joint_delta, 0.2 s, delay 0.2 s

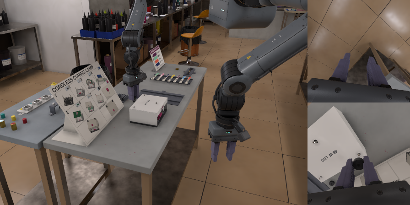R joints 85 8 -127 83 -52 -1 -146, 458 -58 148, 0 0 -100, 75 67 0, 24. L joints 75 98 -123 120 -46 -19 13, 199 477 167, 0 0 -100, 100 0 0, 40. Torso joints 614. Base. Camera 503 1125 693, -11 -89 -44, -99 12 0

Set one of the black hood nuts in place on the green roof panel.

R503493484494514508443493 B500500500
